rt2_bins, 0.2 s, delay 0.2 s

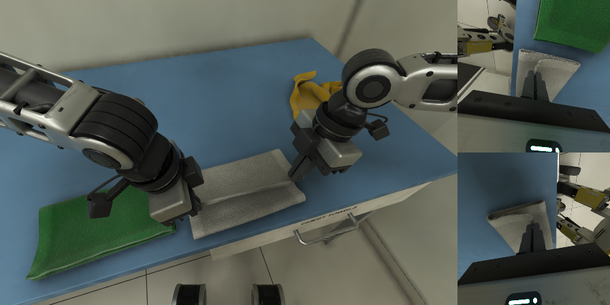R 339 -136 875, -9 22 -97, -95 -31 1, 2. L 274 63 874, 6 -23 -97, 95 30 -1, 3. Base. Head 0 52. Camera 115 0 1230, 62 0 -79, 0 -100 0

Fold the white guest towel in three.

0 124 126 121 127 132 128 254 123 127 121 126 130 128 255 128 128 128 128 128
